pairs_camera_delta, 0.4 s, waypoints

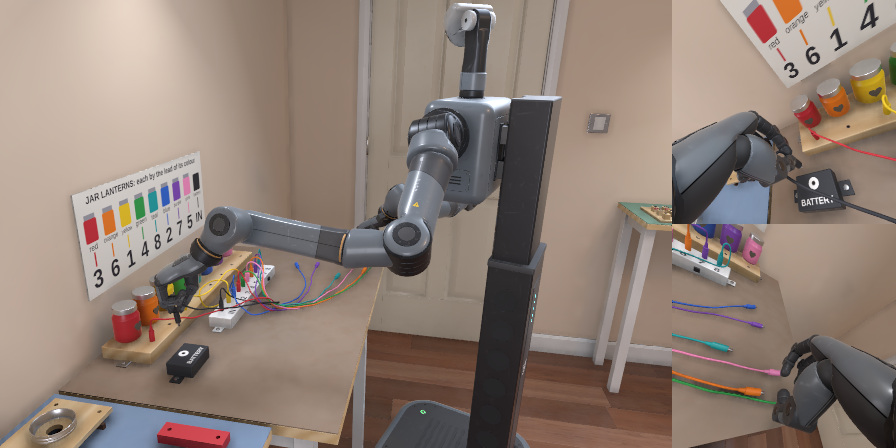R 102 89 1516, -1 95 31, -73 -22 65, 8, tips 17 29 108, 25 64 109, 6 44 75, -13 40 66. L -330 178 992, -7 95 31, 99 3 13, 0, tips 24 -45 121, 25 -63 124, 6 -35 75, -12 -33 68. Base. Camera 617, 1 -95 -31

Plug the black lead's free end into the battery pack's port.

R: position x=+0 y=+0 z=+0 thumb thumb_x=+0 thumb_y=+0 thumb_z=+0 index index_x=+0 index_y=+1 index_z=-1 middle middle_x=+0 middle_y=+0 middle_z=+0 ring ring_x=+0 ring_y=+0 ring_z=+0 | L: position x=-3 y=+16 z=-1 rotation rx=-0.1 ry=-0.1 rz=+0.2 thumb thumb_x=+1 thumb_y=-10 thumb_z=-5 index index_x=+0 index_y=+8 index_z=-3 middle middle_x=+0 middle_y=+0 middle_z=+0 ring ring_x=+0 ring_y=+0 ring_z=+0 | base forward=+0 left=+0 turn_left=+0.0
